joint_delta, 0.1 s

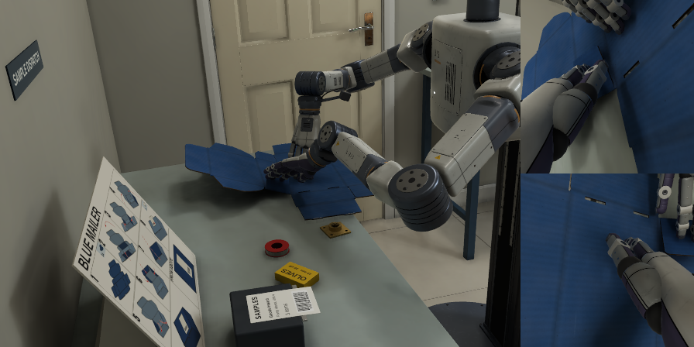R joints 42 57 -48 122 71 -87 -9, 411 -233 831, -16 -34 -93, 43 82 -38, 30, tips 55 104 74, 26 143 96, 3 154 101, -18 145 97, -40 122 85. L joints 59 29 -79 112 32 -60 3, 524 -15 820, 48 14 -87, -29 96 -1, 30, tips 55 -104 74, 27 -143 97, 4 -153 102, -17 -142 101, -40 -123 86. Torso joints 630. Base. Camera 688 1268 1440, -7 -92 -39, -99 11 -9

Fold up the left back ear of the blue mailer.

R507488486490493476505497t499501500i500501499m501495505r500500500l500500500 L500485494489490486504501t500500500i500500500m500501499r500497495 B500500500
